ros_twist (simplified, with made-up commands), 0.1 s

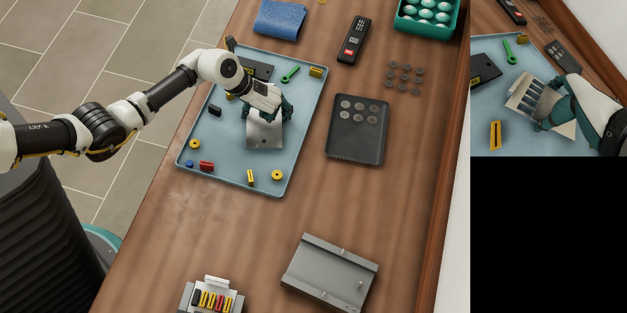R 648 -236 18, 2 -1 -100, 73 -69 2, 83, tips 15 -4 125, 24 94 126, 6 94 125, -9 40 58, -21 40 54. Base. Camera 15 -855 1192, 36 41 -84, 76 -66 0

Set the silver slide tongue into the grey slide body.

twist: {linear: {x: -0.026, y: -0.057, z: 0.133}, angular: {x: -0.02, y: 0.05, z: 0.18}}
gripper: {position: 0.068}
thumb: {thumb_x: 0.000, thumb_y: 0.000, thumb_z: 0.000}
index: {index_x: 0.000, index_y: 0.000, index_z: 0.000}
middle: {middle_x: 0.000, middle_y: 0.000, middle_z: 0.000}
ring: {ring_x: -0.004, ring_y: 0.007, ring_z: -0.012}
little: {little_x: -0.004, little_y: 0.011, little_z: -0.012}
cmd_vel: {linear: {x: 0.000, y: 0.000}, angular: {z: 0.00}}
